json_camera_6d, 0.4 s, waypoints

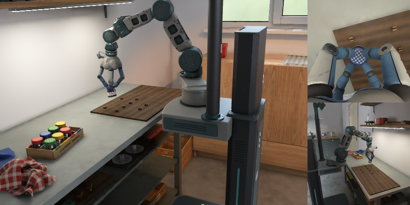R -226 -96 1711, -6 91 40, 100 3 9, 30, tips 0 -25 156, 24 0 155, 0 24 156, -25 0 156. Base. Camera 592, -3 -95 -32
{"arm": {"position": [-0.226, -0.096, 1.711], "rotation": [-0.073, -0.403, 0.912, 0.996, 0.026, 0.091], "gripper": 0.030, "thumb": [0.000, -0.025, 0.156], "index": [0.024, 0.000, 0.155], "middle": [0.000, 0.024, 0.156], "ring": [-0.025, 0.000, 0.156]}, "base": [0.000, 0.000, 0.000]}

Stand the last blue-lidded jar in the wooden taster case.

{"arm": {"position": [-0.279, -0.051, 1.580], "rotation": [-0.243, -0.382, 0.892, 0.967, -0.026, 0.253], "gripper": 0.015, "thumb": [0.000, -0.016, 0.152], "index": [0.010, -0.001, 0.149], "middle": [0.001, 0.010, 0.150], "ring": [-0.011, -0.001, 0.150]}, "base": [0.000, 0.000, 0.000]}
